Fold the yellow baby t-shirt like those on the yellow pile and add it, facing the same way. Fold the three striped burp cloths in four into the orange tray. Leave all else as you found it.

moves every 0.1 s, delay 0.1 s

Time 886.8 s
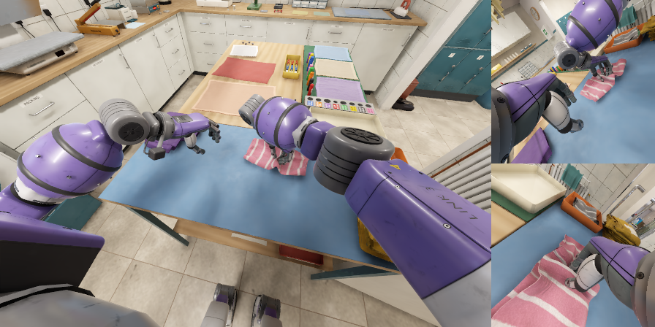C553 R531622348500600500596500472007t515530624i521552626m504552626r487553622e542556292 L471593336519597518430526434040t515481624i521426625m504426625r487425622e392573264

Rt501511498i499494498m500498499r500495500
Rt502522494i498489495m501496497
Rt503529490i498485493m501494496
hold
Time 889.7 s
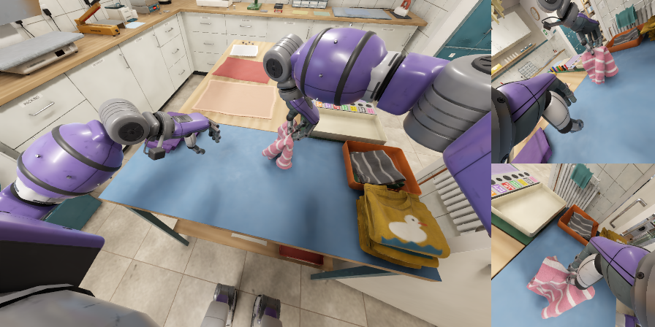C553 R538590347483598503596517480000t515536624i522549625m506548625r487547622e568531294 L471593336519597518430526434040t515481624i521426625m504426625r487425622e392573263

R521490498500499503500e520485492
R522493498501499503500e521489491
R522496497500499502500
R523498497500498502500
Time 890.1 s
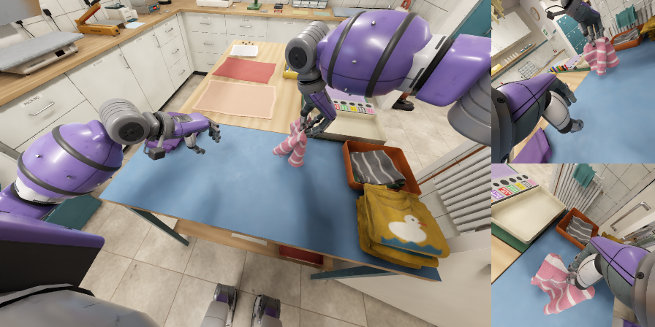C553 R547586346479598504596522482000t515536624i522549625m506548625r487547622e577525291 L471593336519597518430526434040t515481624i521426625m504426625r487425622e392573263

R523499498501499503500
R522500498501499503500
R521501498500499503500
R520501498500499502500
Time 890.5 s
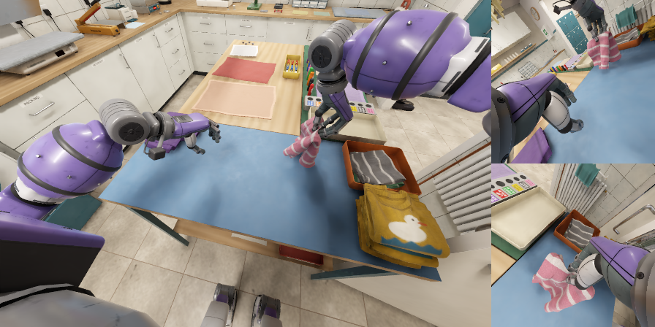C553 R557586345474597504595526484000t515536624i522549625m506548625r487547622e587526285 L471593336519597518430526434040t515481624i521426625m504426625r487425622e392573263

R520502498501499502500
R519502498501498503500
R518502498501498503500
R516502498
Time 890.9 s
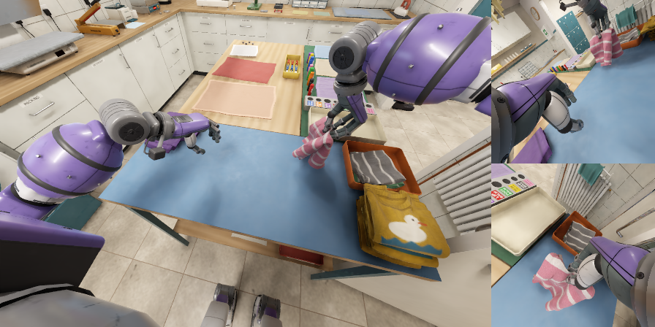C553 R565586344470595504594530487000t515536624i522549625m506548625r487547622e593526281 L471593336519597518430526434040t515481624i521426625m504426625r487425622e392573263

R515502498500500501500e509498493
R513501499
R512501499
R506500499
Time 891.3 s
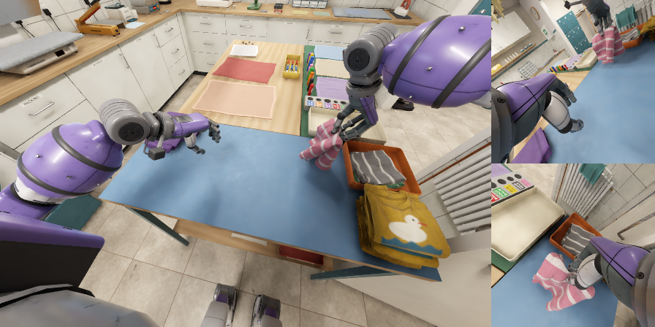C553 R571587344470595504594531487000t515536624i522549625m506548625r487547622e596526279 L471593336519597518430526434040t515481624i521426625m504426625r487425622e392573263

hold
R500500500
hold
hold
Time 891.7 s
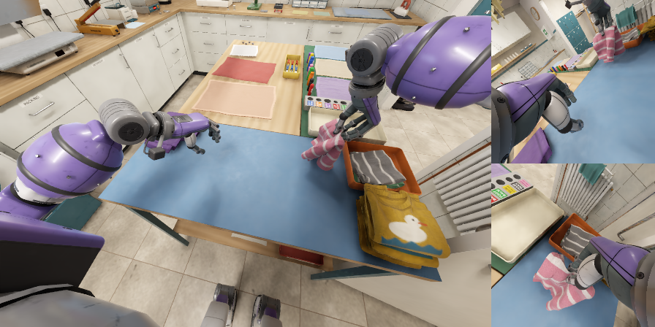C553 R571587343470595504594531487000t515536624i522549625m506548625r487547622e596526278 L471593336519597518430526434040t515481624i521426625m504426625r487425622e392573263

hold
hold
hold
hold
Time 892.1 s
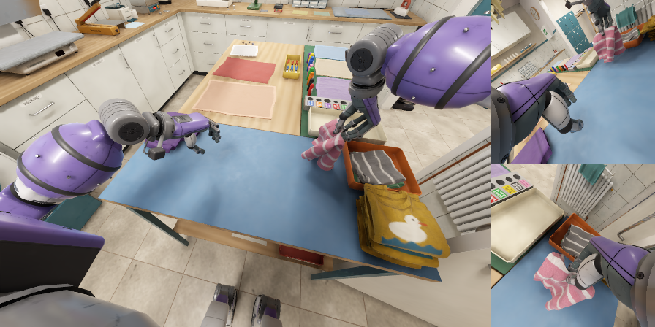C553 R571587343470595504594531486000t515536624i522549625m506548625r487547622e596526278 L471593336519597518430526434040t515481624i521426625m504426625r487425622e392573263

hold
hold
hold
hold
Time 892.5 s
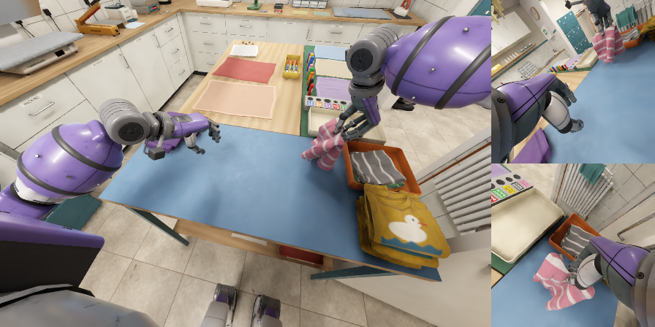C553 R571587343470595504594531486000t515536624i522549625m506548625r487547622e596526278 L471593336519597518430526434040t515481624i521426625m504426625r487425622e392573263

hold
hold
hold
hold
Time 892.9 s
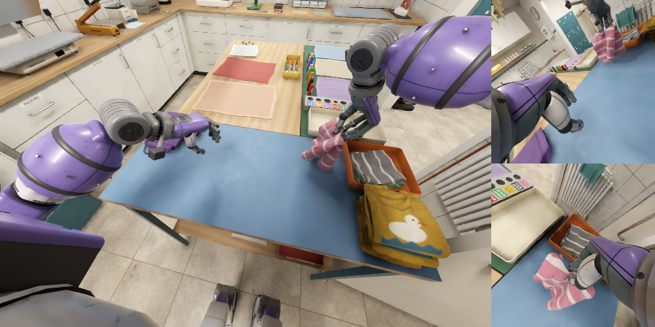C553 R571587343470595504594531487000t515536624i522549625m506548625r487547622e596526278 L471593336519597518430526434040t515481624i521426625m504426625r487425622e392573263

R504503500500500501500
R507506499
R510507498500500501500
R511508498501499502500
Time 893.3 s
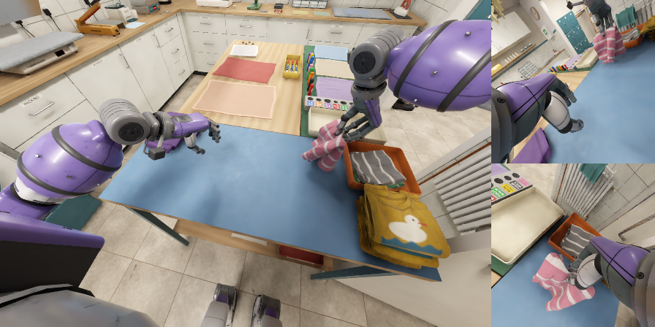C553 R573588343469595504594532487000t515536624i522549625m506548625r487547622e597527278 L471593336519597518430526434040t515481624i521426625m504426625r487425622e392573263

R512508498
R513508497500500501500
R514508497500500501500
R515509497500500502500
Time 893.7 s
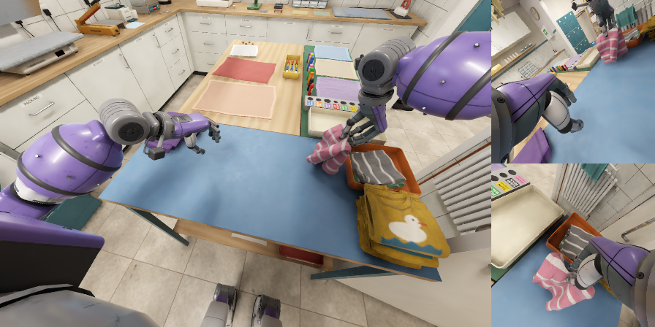C553 R578592342467594504593534487000t515536624i522549625m506548625r487547622e600529275 L471593336519597518430526434040t515481624i521426625m504426625r487425622e392573263

R516509497
R517508497500499501500
R518507497501499501500
R518507496501500502500e508500491
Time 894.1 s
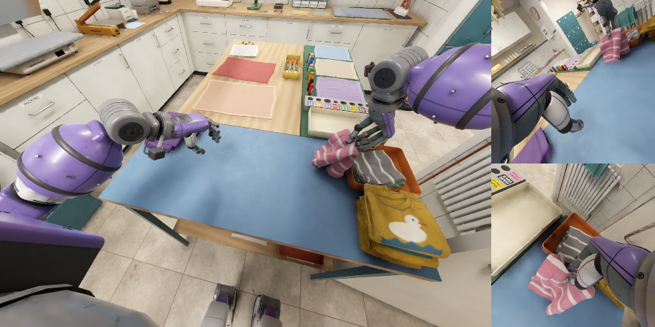C553 R585595341465593504593536488000t515536624i522549625m506548625r487547622e603531272 L471593336519597518430526434040t515481624i521426625m504426625r487425622e392573263

R519507496
R518507497
R518508496
R519507496
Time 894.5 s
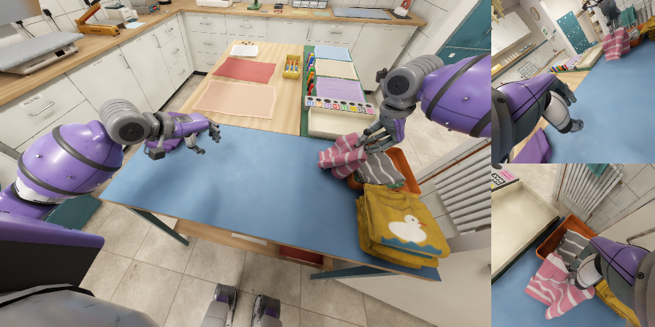C553 R594599339463593505592537488000t515536624i522549625m506548625r487547622e607532268 L471593336519597518430526434040t515481624i521426625m504426625r487425622e392573263

R519505496
R518505496
R517506497
R516506497
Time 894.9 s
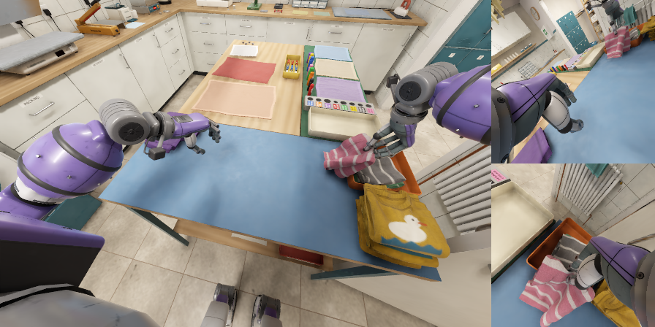C553 R602601338463593505592537488000t515536624i522549625m506548625r487547622e609533265 L471593336519597518430526434040t515481624i521426625m504426625r487425622e392573263

R515505497
R515505496
R514505497
R513505497
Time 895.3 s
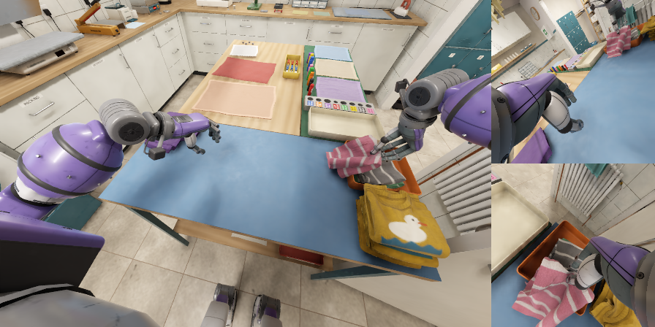C553 R607604337463593505592537488000t515536624i522549625m506548625r487547622e610534263 L471593336519597518430526434040t515481624i521426625m504426625r487425622e392573263

R511504498
R509504498
R505502499
R502501499
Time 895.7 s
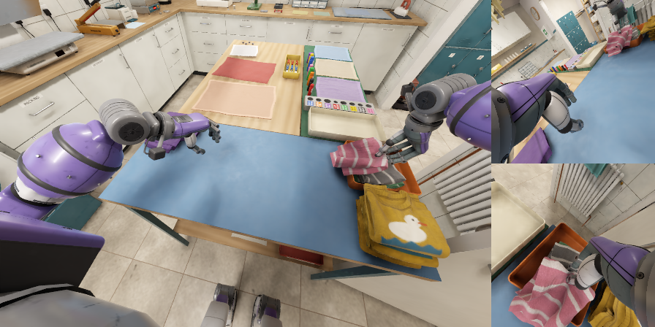C553 R612605336463593505592537488000t515536624i522549625m506548625r487547622e611535262 L471593336519597518430526434040t515481624i521426625m504426625r487425622e392573263

R501500500
hold
R500500500
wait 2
R503500499
R507501499500499499500
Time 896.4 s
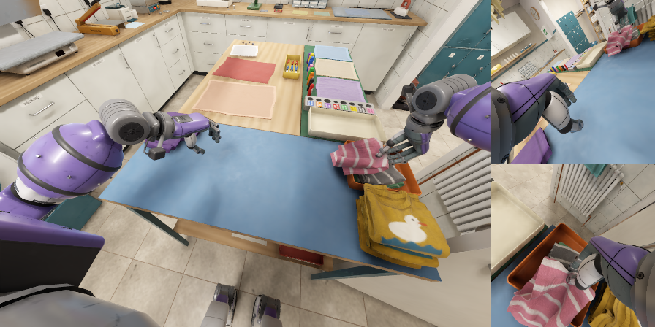C553 R612605336463593505592537488000t515536624i522549625m506548625r487547622e611535262 L471593336519597518430526434040t515481624i521426625m504426625r487425622e392573263

R510501498
R511502497499500499500e501497499
R512502497
R512502498500500498500
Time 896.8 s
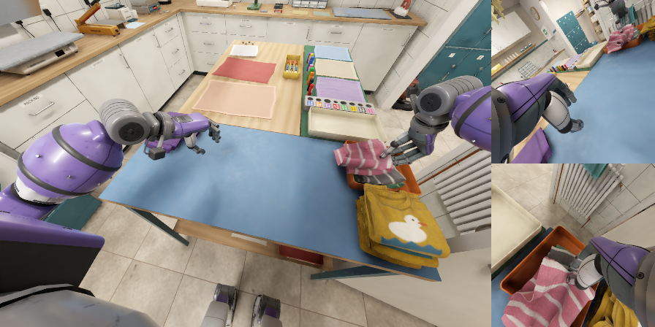C553 R616606334464593504593536488000t515536624i522549625m506548625r487547622e611534261 L471593336519597518430526434040t515481624i521426625m504426625r487425622e392573263

R513503497
R513504497500500498500
R513505497
R512505497500500498500
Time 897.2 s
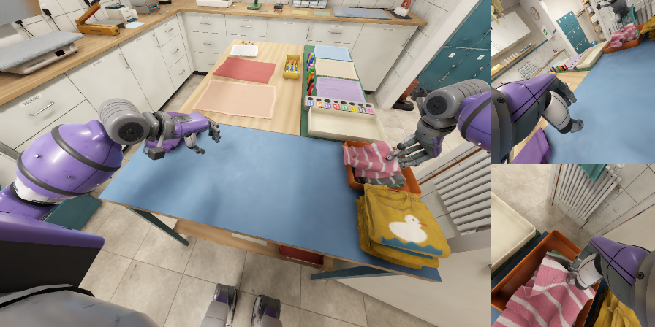C553 R622607333467594504594534489000t515536624i522549625m506548625r487547622e612535260 L471593336519597518430526434040t515481624i521426625m504426625r487425622e392573263

R511506498
R510506498500500499500
R508507498500500499500
R506506499500500498500
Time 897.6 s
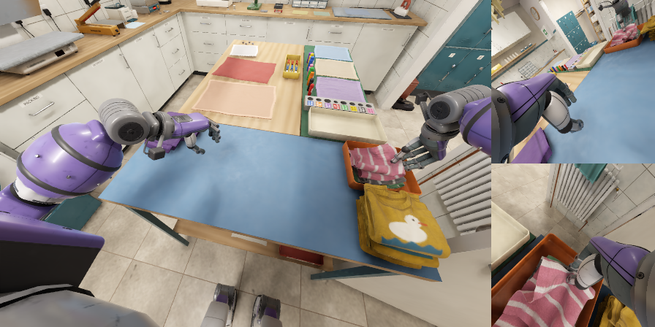C553 R626610332468595504594532488000t515536624i522549625m506548625r487547622e612537260 L471593336519597518430526434040t515481624i521426625m504426625r487425622e392573263

hold
hold
hold
hold
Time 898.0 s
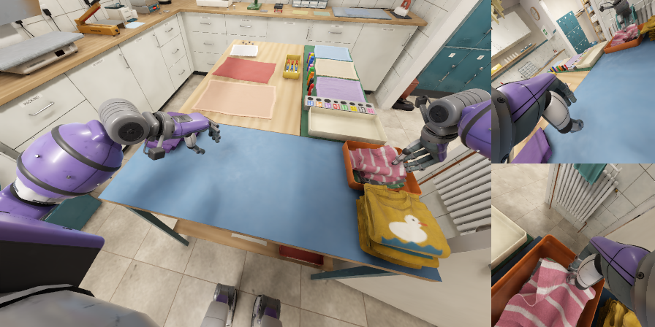C553 R628611332470595504595531489000t515536624i522549625m506548625r487547622e612537260 L471593336519597518430526434040t515481624i521426625m504426625r487425622e392573263

hold
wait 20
R501500499499500497500
R502500499499500494500t502519492i497489495m499496497r500504500
R501499500499500492500t501506497i499503499m499507499r500508500
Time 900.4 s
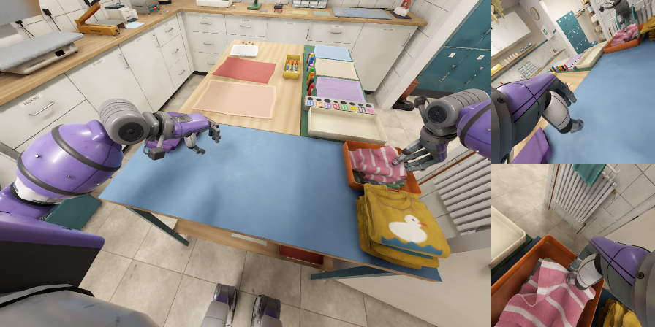C553 R628611332474596503596527488000t515536624i522549625m505548625r487548622e612537260 L471593336519597518430526434040t515481624i521426625m504426625r487425622e392573263

R501498500499500491500t501494500i500515500m499515500r499517501
R502498500499500491500t501490501i500517501m499513500r500513500
R502498500499500492500t501488502i500516500m499513501r500509500
R502498500499500492500t500494501i500506500m500506501r501506500
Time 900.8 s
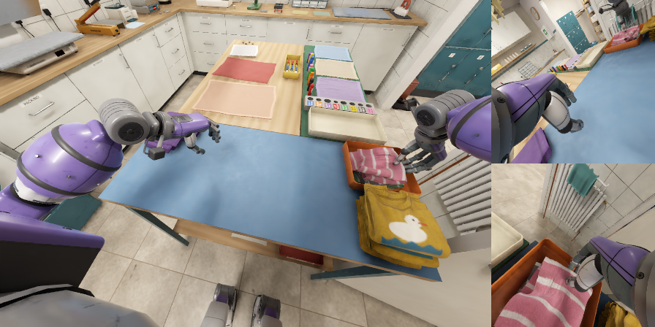C553 R629610332485599502598516488017t515530624i521564626m504562625r487562622e611536261 L471593336519597518430526434040t515481624i521426625m504426625r487425622e392573263

R502498500499500493500r500504500
R505498500499500495500i500499500
R507497499e499495502
R504492499500498499500t500501500
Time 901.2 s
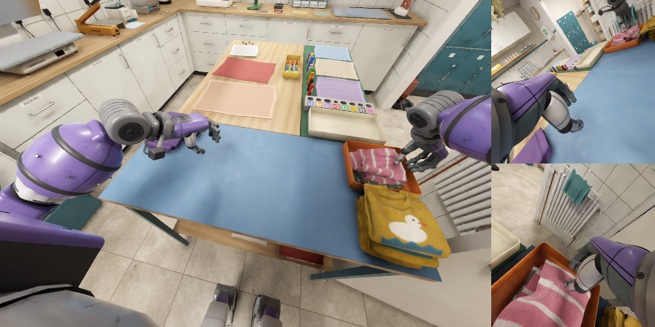C553 R631610332493600501599507488025t515527624i521567625m504566626r487567622e611536262 L471593336519597518430526434040t515481624i521426625m504426625r487425622e392573263

R498486500500496499500
R493483501500496499500
R490482502500496500500
R485482502500495500500
